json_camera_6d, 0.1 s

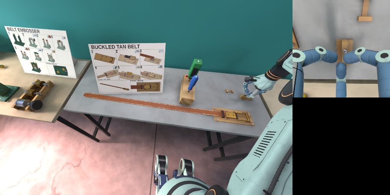R 630 -21 678, 0 56 83, 62 -65 43, 11, tips 0 -15 132, 11 6 131, -11 6 131. Base. Head 9 57. Camera 607, 0 -54 -84
{"arm": {"position": [0.630, -0.021, 0.678], "rotation": [-0.781, -0.519, 0.347, 0.624, -0.649, 0.434], "gripper": 0.011, "thumb": [0.000, -0.015, 0.132], "index": [0.011, 0.006, 0.131], "middle": [-0.011, 0.006, 0.131]}, "base": [0.000, 0.000, 0.000], "head": [0.148, 1.000]}

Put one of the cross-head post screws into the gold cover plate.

{"arm": {"position": [0.632, -0.019, 0.686], "rotation": [-0.782, -0.521, 0.342, 0.623, -0.653, 0.431], "gripper": 0.014, "thumb": [0.000, -0.016, 0.132], "index": [0.013, 0.008, 0.132], "middle": [-0.013, 0.008, 0.133]}, "base": [0.000, 0.000, 0.000], "head": [0.148, 1.000]}
